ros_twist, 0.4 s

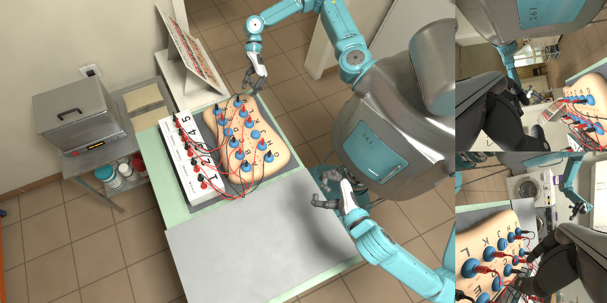R 330 -459 1049, 61 8 -79, -7 100 5, 18, tips 15 24 125, 15 70 126, 6 44 74. L 418 -9 1126, 35 -77 -53, 83 52 -20, 24, tips 17 -20 106, 17 -74 108, 6 -44 74. Base. Camera 757 87 1896, -22 -39 -89, -83 56 -3

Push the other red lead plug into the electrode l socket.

right_twist: {linear: {x: -0.020, y: 0.000, z: 0.107}, angular: {x: 0.01, y: -0.20, z: -0.59}}
right_gripper: {position: 0.017}
right_thumb: {thumb_x: 0.000, thumb_y: 0.000, thumb_z: 0.000}
right_index: {index_x: 0.000, index_y: 0.000, index_z: 0.000}
right_middle: {middle_x: 0.000, middle_y: 0.000, middle_z: 0.000}
left_twist: {linear: {x: 0.000, y: 0.000, z: 0.000}, angular: {x: 0.00, y: 0.00, z: 0.00}}
left_gripper: {position: 0.024}
left_thumb: {thumb_x: 0.000, thumb_y: 0.000, thumb_z: 0.000}
left_index: {index_x: 0.000, index_y: 0.000, index_z: 0.000}
left_middle: {middle_x: 0.000, middle_y: 0.000, middle_z: 0.000}
cmd_vel: {linear: {x: 0.000, y: 0.000}, angular: {z: 0.000}}
